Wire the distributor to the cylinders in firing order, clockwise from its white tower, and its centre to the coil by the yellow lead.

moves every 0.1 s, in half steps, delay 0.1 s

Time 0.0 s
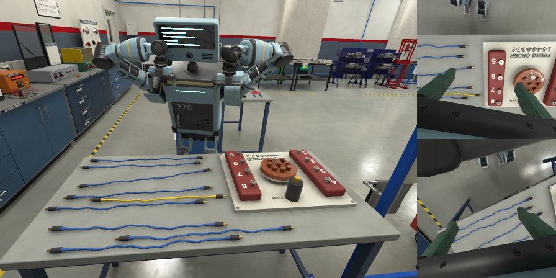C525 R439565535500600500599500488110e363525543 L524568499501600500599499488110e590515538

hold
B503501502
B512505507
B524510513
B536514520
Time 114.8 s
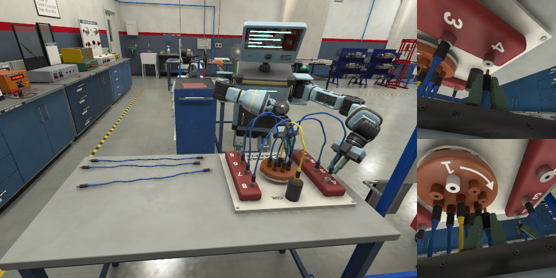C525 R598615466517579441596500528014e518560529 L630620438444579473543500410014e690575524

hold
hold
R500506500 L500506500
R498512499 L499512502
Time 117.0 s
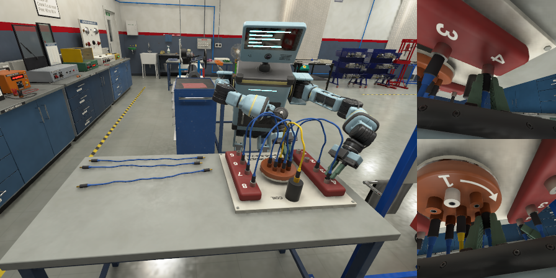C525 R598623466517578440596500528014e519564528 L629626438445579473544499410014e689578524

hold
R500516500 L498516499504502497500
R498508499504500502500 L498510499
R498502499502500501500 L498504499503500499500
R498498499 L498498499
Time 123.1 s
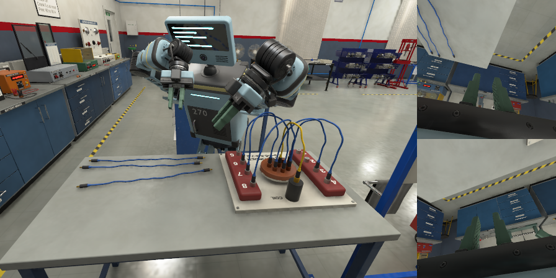C525 R474553429498579439600500497024e420529514 L506551385439579492513500401024e572542451

hold
hold
hold
hold
R469506504508488511516 L498506526502500488516
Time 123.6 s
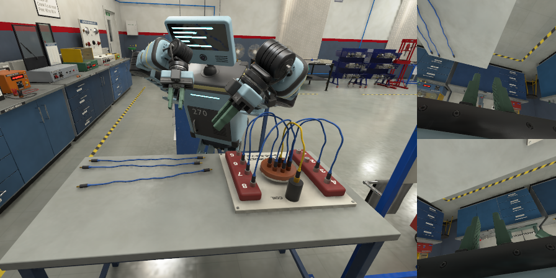C525 R474553429498579439600500497024e420529514 L506551385439579492513500401024e572542451

R432512505518476523500 L495512558506498476500
R396520509526468532500 L492520586507498465500
R379530512530464538500 L492530602508498459500
R368540511532462539500e461514514 L492538611509498457500e515482510
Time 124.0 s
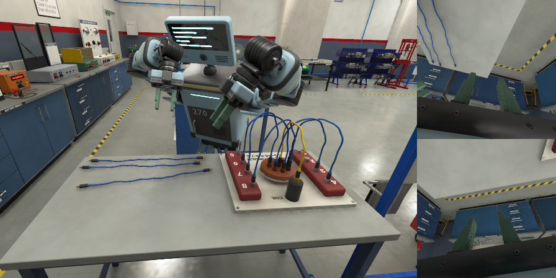C525 R461555430495585447598514513040e416531515 L505554396452588494514501401040e576541452

R366546512530462538500e461514514 L493544614510498458500e507482508
R367550513530462538500e464518513 L493552614510498458500e497486505
R370554512529462535500e469522509 L492556611509498460500e487492500
R371556510529464535500 L491560608509498460500e476494499
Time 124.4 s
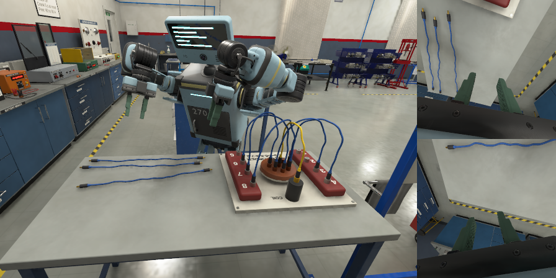C525 R433564432483592464583533544040e407535518 L504563420481598499517502402040e578538453

R374560509528464537500 L492562606511498461500e468496497
R376566508528462537500 L492568606511498461500e456492498
R380572510528462537500 L492574602509498460500e449482503
R384580510530462538500 L494582598510498458500e438488502
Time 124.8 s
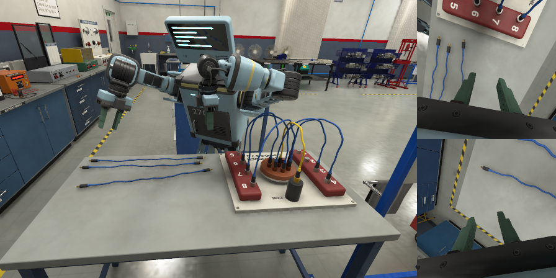C525 R406577433467591476557540571040e401540519 L503577442510599505520503402040e572536453

R393582508530460538500 L495586592510496458500e428506496
R401594505532460539500 L497596584511496456500e414528492
R413598502531458541500 L498602573510498455500e405522501
R428608504533456542500 L500612561510498455500e402534503
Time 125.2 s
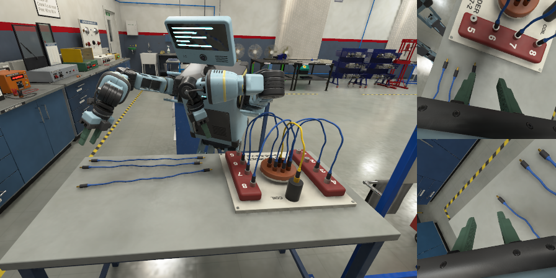C525 R382595435448584483523533591040e396548520 L502595462540591512523502403040e556537453

R449608503533458542500 L500612543510496455500e402558501
R470614501531458541500 L504618527511496456500e404586502
R488610498528462537500 L505612512509498462500
R497588496519474524500 L505592503506498476500
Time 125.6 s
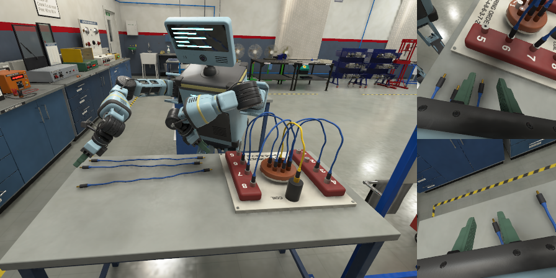C525 R370620435429568482485511598040e395560518 L502620472568571519526501404040e535549453

R502576501510488512500 L504576502504500488500
R502536501 L500540500
hold
L500500500
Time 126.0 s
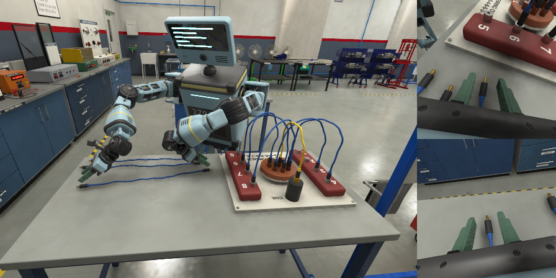C525 R369635435424561479473499596040e398569515 L503635472576561521527500404040e527563454

R500500500
R498504499501500498486 L500502500500500500486
R497514496 L501514498
R496526495 L503528499
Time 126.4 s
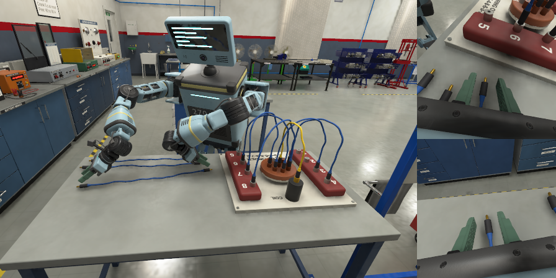C525 R369635435424561479473500596038e398569515 L503635472576562521527500404031e528563454

R497532496 L503536499500502500500e492520503
R499532497 L501538498e491518504
R501528498 L501532498
R500524500 L500524500
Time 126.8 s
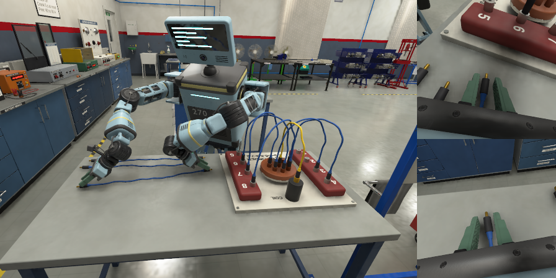C525 R368641434424562479473500596026e400573514 L503642472576561520526500403026e526567454

R500514500 L500514500
R500506500 L500506500
R500502500 L500502500
hold
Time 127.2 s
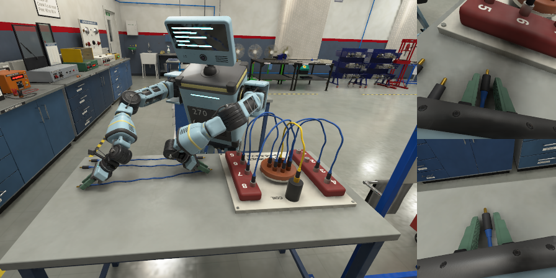C525 R368644434424562479473500596026e400576514 L504646472576561520526500403026e525569455

R500500500500500500474 L500500500500500500474
hold
hold
hold
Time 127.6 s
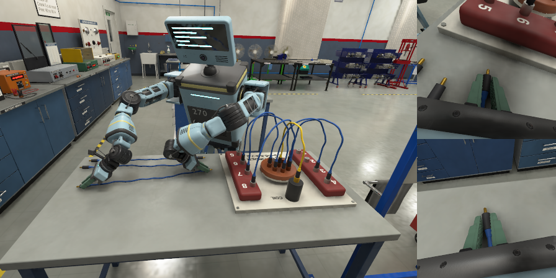C525 R368645434424562479473500596015e400576514 L504646472576562520526500403015e525569455

hold
hold
R500476500 L500476500
R500446500496504498500 L500448500498500504500
R500414500488516489500 L498418499494500515500e532430490
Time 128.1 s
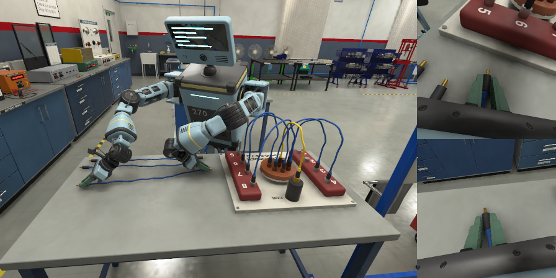C525 R369643434424562479473500596014e400575514 L504644472576561520526500403014e526568454

R504400502478526477500 L496400498493500526500e553408489
R512384499471536469500 L495386488493502535500e572398492
R522380500468540466500 L497380480494502537500e584408494
R539380498468542466500 L500382466491502538500e591418502
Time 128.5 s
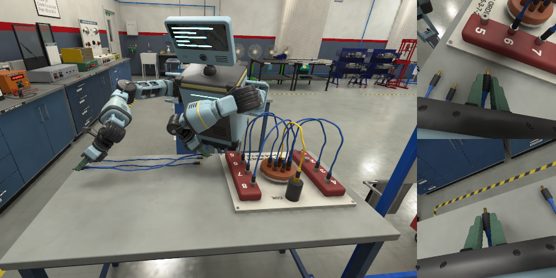C525 R370619434432571483496520598014e396563517 L503621471562577516524501403014e537550452

R555384494468542466500 L502386452491500540500e594432506
R570392491468540466500 L504392439491502540500e595448508
R580394489467540467500 L505396429491502540500e591460511
R590406490467540467500 L507406420491502538500e584474512
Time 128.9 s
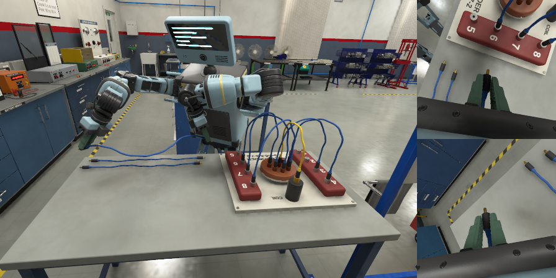C525 R383594433447583482532539587014e397551519 L503597460536593510523501403014e557535453

R596408489467540467500 L508408414491502538500
R603418488470538467500 L510416411492502537500
R607420488469538468500 L512420407491500536500
R613426486469538468500e536464492 L513428401490500537500e548502507
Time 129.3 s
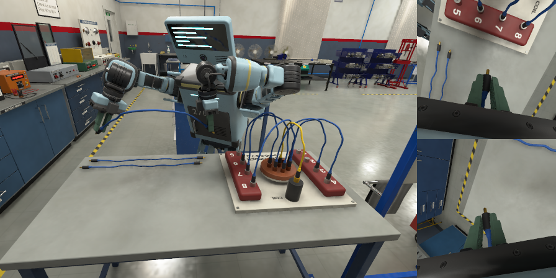C525 R405575431463589476564544563014e402543517 L505578442509600504521502402014e574532455

R614430485467538467500e538464492 L512432398490502537500e537504506
R618434485467538467500e539470491 L513434396490502537500e528508503
R620442485468538466500e540476489 L514442395491500538500e519512498
R621442484466540465500e542476488 L513444392491500540500
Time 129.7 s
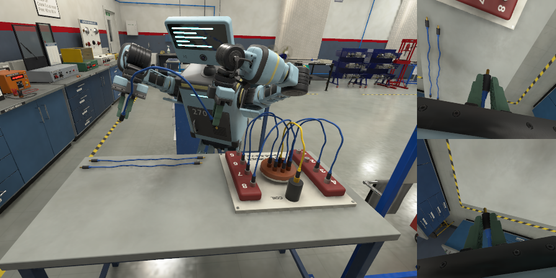C525 R430561429475590463588537531014e410536515 L508563420481598498520502402014e582533456

R621450484466542465500e544480489 L513452392491502540500
R619458483466542465500e546480490 L512458394490502542500
R609466484468538466500 L510468402491500540500
R587474489472532472500 L509478421492500534500
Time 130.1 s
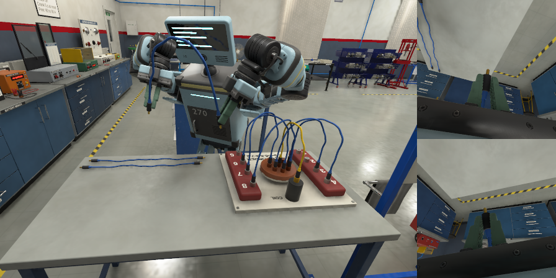C525 R456550425484584448599515495014e420531513 L510552397452587492518501402014e582536455

R563488492478526477500 L504490444493500523500
R534494495487516486500 L500496469495500513500
hold
hold
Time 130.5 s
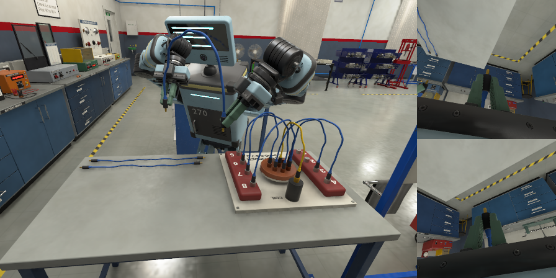C525 R467548424487579440598500479014e425530512 L512550386439579489517500402014e580540453

hold
hold
L500500500
B499500502
B497499510
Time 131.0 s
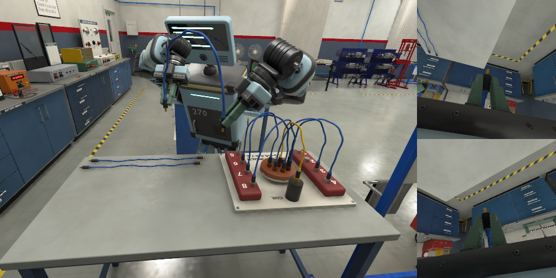C525 R467548424487579440598500479014e425530512 L511550387439579489517500402014e580540453

B493497521
B489494532
B486492542
B483491551
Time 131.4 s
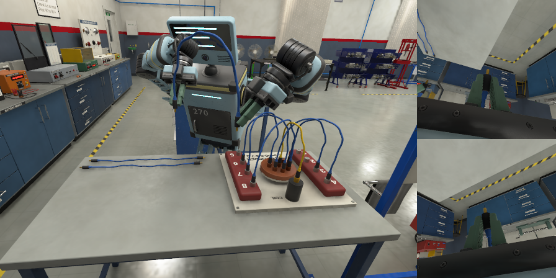C525 R477548425491579439599500486014e428530510 L524550391440579485524500403014e586540460

B481490560
B479489567
B477488572
B475487576
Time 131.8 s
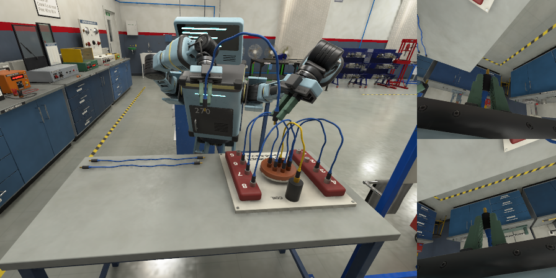C525 R503548430502579439600500504014e439530505 L556550406444579474542500409014e603540483

B475486579
B474485580
B475485579
B475486577
